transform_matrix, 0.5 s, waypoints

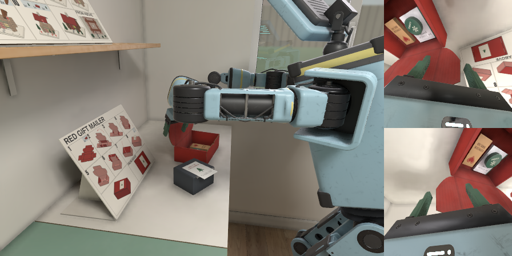R 706 -94 164, 26 36 -90, -80 60 1, 82. L 613 188 164, 43 -13 -89, 28 96 0, 82. Base. Camera -56 930 535, 58 -74 -34, -79 -62 2
right matrix: -0.544 -0.798 0.259 0.706 -0.711 0.602 0.363 -0.094 -0.446 0.013 -0.895 0.164; gripper: 0.082
left matrix: -0.859 0.277 0.430 0.613 0.246 0.961 -0.126 0.188 -0.448 -0.003 -0.894 0.164; gripper: 0.082
base: 0.000 0.000 0.000

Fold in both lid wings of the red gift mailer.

right matrix: -0.555 -0.793 0.251 0.723 -0.711 0.609 0.352 -0.076 -0.432 0.017 -0.902 0.165
left matrix: -0.869 0.270 0.415 0.637 0.236 0.963 -0.132 0.182 -0.435 -0.017 -0.900 0.165
